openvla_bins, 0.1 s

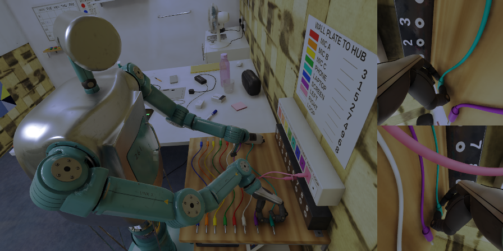R 295 348 763, 6 100 -8, 99 -7 -13, 7, tips 17 31 107, 18 63 108, 7 44 74. L 323 81 1102, 15 17 97, -99 5 14, 7, tips 18 -31 106, 18 -63 108, 7 -43 74. Base. Camera 778, -15 -78 -60

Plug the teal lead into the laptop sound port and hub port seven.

128 128 128 128 128 128 20 128 128 128 128 128 128 128 128 128 128 128 128 128 128 128 19 128 128 128 128 128 128 128 128 128 128 128 128
